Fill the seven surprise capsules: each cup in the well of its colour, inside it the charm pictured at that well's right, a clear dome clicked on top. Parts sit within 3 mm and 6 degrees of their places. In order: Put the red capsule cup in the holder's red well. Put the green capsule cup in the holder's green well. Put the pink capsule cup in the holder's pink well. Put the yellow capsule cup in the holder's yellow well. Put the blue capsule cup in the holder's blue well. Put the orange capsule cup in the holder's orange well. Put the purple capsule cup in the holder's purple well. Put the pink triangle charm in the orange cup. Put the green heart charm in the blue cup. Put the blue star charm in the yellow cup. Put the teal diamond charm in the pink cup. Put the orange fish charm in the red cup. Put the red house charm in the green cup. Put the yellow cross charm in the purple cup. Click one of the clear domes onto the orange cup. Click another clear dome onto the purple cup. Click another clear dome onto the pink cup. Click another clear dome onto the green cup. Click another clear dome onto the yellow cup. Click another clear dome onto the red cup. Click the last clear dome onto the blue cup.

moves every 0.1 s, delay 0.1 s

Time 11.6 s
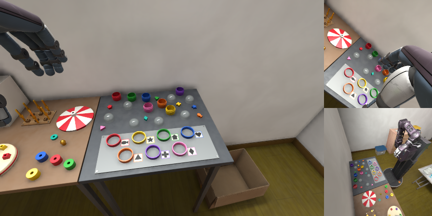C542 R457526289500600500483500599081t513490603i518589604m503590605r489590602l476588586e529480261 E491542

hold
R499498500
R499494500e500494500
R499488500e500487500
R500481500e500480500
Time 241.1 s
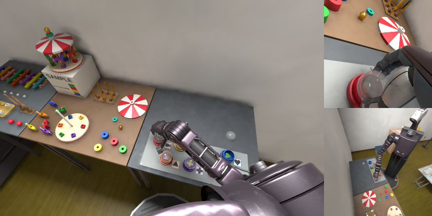C554 R495658324501600500429500570040t512510604i519563605m504562605r492534548l482535543e560622263 E480554

R500502500499464500500
hold
R500502500499496501500
hold
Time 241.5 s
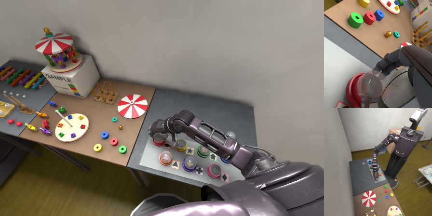C554 R495658324501600500407500536040t512510604i519563605m504562605r492534548l482535543e570613277 E480554

hold
hold
R499501499t501520497i500491499m500491498r500501500
R499500499t499500500i500499500m500499500r500500499
Rt500498500i500502500m500502500r500499500
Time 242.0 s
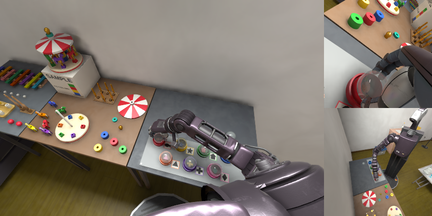C554 R495657324500600500407500536041t512510604i520563605m504563605r492535548l482535543e570613277 E480554

Rt500496500i499504500m500504500r500499500
Rt501492500i500511500m500510500r500500502l500500501
Ri500511500m500512500r500500503l500499503
Rt501497500i501507500m501508500r500500506
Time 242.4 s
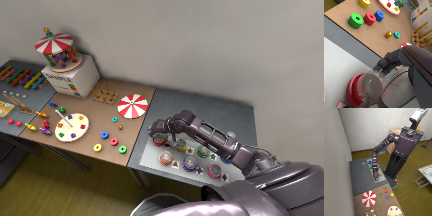C554 R495658324500600500407500536055t512503605i519571606m504570606r492534548l482535544e570613277 E480554

Rt500501500l501498503
R500492500t500498500i500504500m501504500l501499503
R501479500t500498500r500500502l501499502
R510471501r500500502
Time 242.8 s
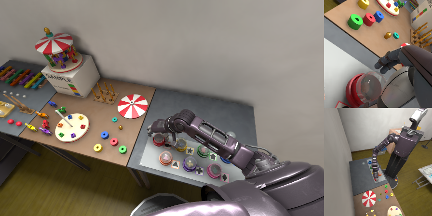C554 R495656324500600500407500536064t512500605i520577606m505577606r492534554l482533548e570613277 E480554

R527472501l500500501
R543481502500501499500l500500501
R554490502e543471488
R558496503500501500500l500500501
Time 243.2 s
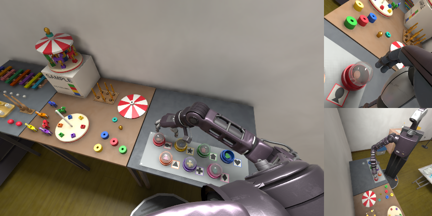C554 R507646324500600500407500537067t512499604i520579605m505579605r492534555l482532549e580607278 E480554

R560499503500501500500
R560500503
R560501503500501500500
R560500503500502500500e528458488
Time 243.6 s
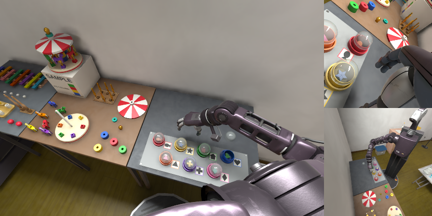C554 R530646326500600500407500538067t512499604i520579605m505579605r492534556l482532550e596592273 E480554

R560500503e522464487
R559500503500501499500e516473485
R559500503500501499500e510485483
R559502503
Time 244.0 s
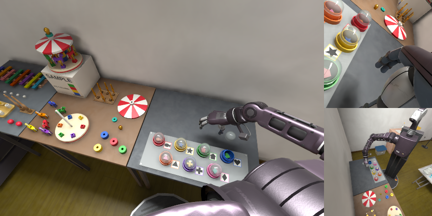C554 R554646327500600500408500539067t512499604i520579605m505579605r492534556l482532550e605578267 E480554

R558507503500501500500
R550513502
R538519501499501499500
R523518500
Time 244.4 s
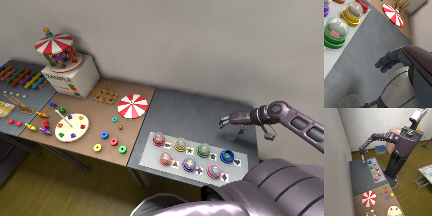C554 R575649329499600501409499541067t512499604i520579605m505579605r492534556l482532550e606579261 E480554

R510511500
hold
hold
hold
hold
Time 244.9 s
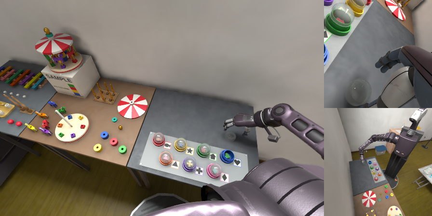C554 R580653329500600500409500541067t512499604i520579605m505579605r492534556l482532550e605582262 E480554

hold
hold
R499499501
hold
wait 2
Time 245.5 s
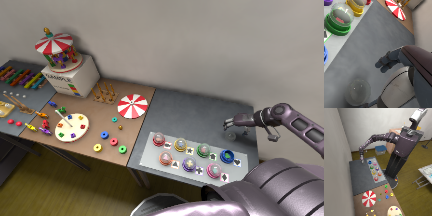C554 R580653329500600500409500541067t512499604i520579605m505579605r492534556l482532550e605581262 E480554

R499515499t500505500i500496500m500495500
R500529499
R499533500t500505500i500496500m500495500
R499526500501500500500t500505500i500496500m500495500
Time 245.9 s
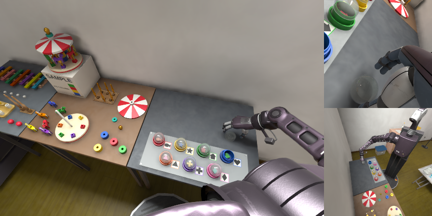C554 R580660329500600500409500541059t513503604i520576605m505575605r492534556l482532550e603585263 E480554

R498515500t500505500i500496500m500495500
Rt500505500i500496500m500495500
R499500500500500500500t500504500i500495500m500495500
Rt500504500m500495500
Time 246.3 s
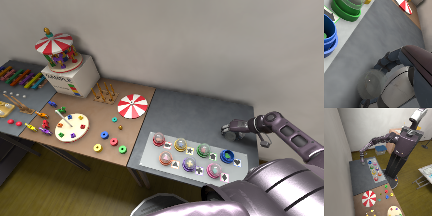C554 R580665329500600501409500541048t513509604i520571605m505569606r492534556l482532550e599590263 E480554

Rt500504500i500495500m500494500
Rt500499500i500495500m500499500
Ri500495500
Rt500507500i500498500m500496499
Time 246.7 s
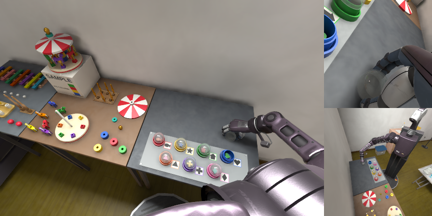C554 R580665329500600500409500541044t513509605i520566606m505566606r492534556l482532550e599590263 E480554

Rt501522497i500493499m500489497r500500498l500501498
Rt503535491i499486497m499484495l501500498
Rt503536489i498483496m499482494r500500497l501500498
Rt503536488i498481495m499480493l501500498
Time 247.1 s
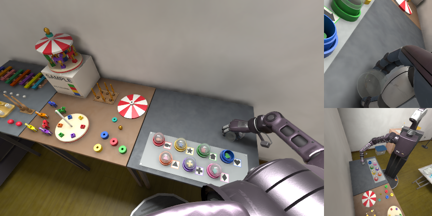C554 R580665329500600500409500541039t513513605i520565605m505564605r492534554l483533548e599590263 E480554

Ri498480495r500500498l500500498
Rr500500498l500500498
Rr500500498l500500498
R499493499500499500500
R498481498500497500500i499482496r500500498l500501498
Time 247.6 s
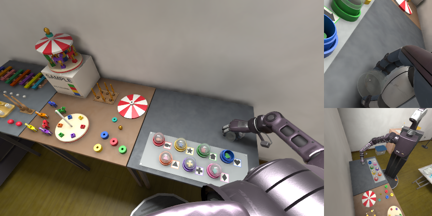C554 R580665329500600500409500541037t513514605i519564605m504563605r492534551l483533546e599590263 E480554

R496470492500493500500e514476496
R492466483500487500500
R487471473500483500500r499501498l500501499
R483482463500481500500
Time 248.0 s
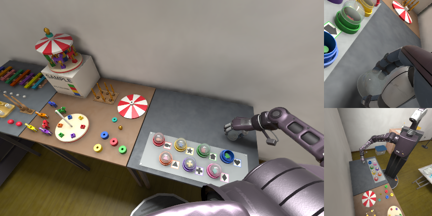C554 R579656326500600501405500533037t513514605i520564605m504563605r492534549l482534544e604583262 E480554

R482492458499481500500
R482499458499482500500
R484505465499485500500
R489511478500491500500r500501499l500501500
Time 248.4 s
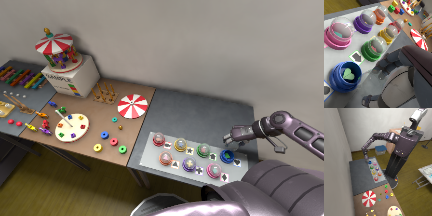C554 R572651311500600500400500508037t513514605i520564605m504563605r491535548l482535543e607578254 E480554

R494512488
R497508496500498500500
hold
hold
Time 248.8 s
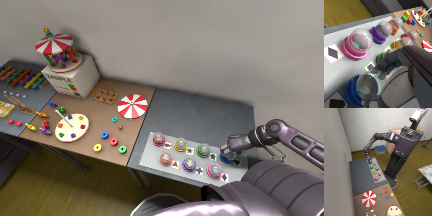C554 R570655304500600500400500499038t513513605i520564605m504563605r491535547l482535543e607579251 E480554

hold
R498500500
R498502500
hold
R499502500
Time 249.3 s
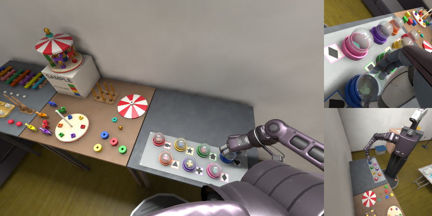C554 R569656304500600500400500499039t513512605i520564605m504563605r491535547l482535543e606580252 E480554

R499501500
R499501500
R499501500
hold
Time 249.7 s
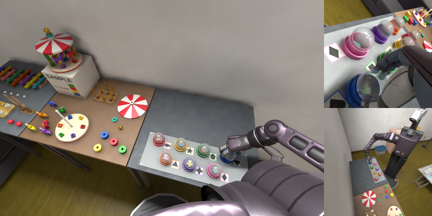C554 R569656304500600500400500499039t513512605i520564605m504563605r491535547l482535543e606580252 E480554

R499501500
hold
R499501500t502537487i498481495m501482494r500501500
R499502500
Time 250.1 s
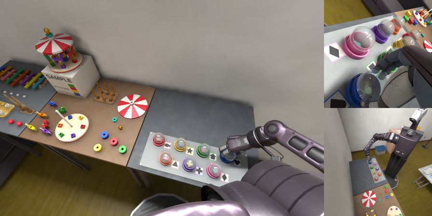C554 R569657304500600500400500499039t513512605i520564605m504563605r491535547l482535543e606580252 E480554

hold
hold
hold
R499503500
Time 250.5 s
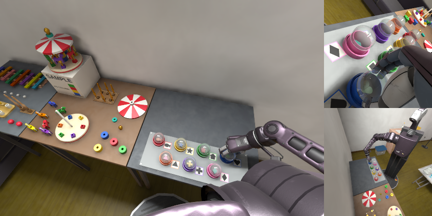C554 R569657304500600500400500499040t511511604i520564605m506563606r491536547l482536543e606581252 E480554

R499507500e499502504
R500511500t505538488
R500514500
hold
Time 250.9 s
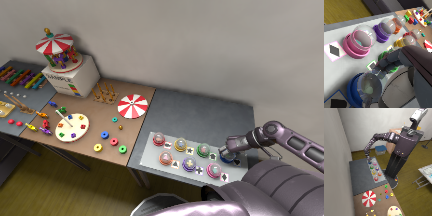C554 R569658305500600501400500499039t511511604i520563605m506563605r491536547l482536543e606581253 E480554

R501512500
hold
hold
R501505500
R500499500499504500500
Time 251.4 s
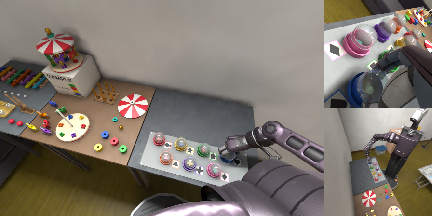C554 R570659306500600501400500499039t511510604i520563605m506562604r491536547l482536543e606581254 E480554

R500499501499520500500
R500500501500537500500
R500501500500548500500
R500501500500551500500t505538488m498481493e486516451
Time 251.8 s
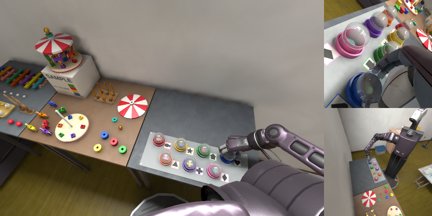C554 R569658305500600500402500522040t511511604i520563605m506563605r491536547l482536543e606580247 E480554

R500501500500551500500e475528446
R500501500500552500500e463537446
R500501500500552500500
R500501500500549500500
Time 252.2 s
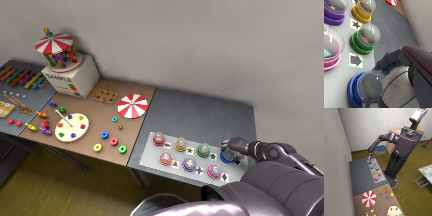C554 R570658305500600500437500578040t511511604i520563605m505563605r491536547l482536543e598589229 E480554

R500501500500534499500
hold
R500501500500504499500
R500501500
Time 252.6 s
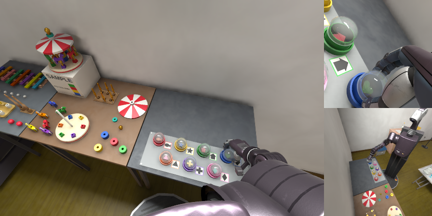C554 R570658305500600500479500598040t511511604i520563605m505563605r491536547l482536543e583602218 E480554

hold
R500501500500500500500
Rt501520496i499491498m500490497
R500500500t500501500i500500501m500499500
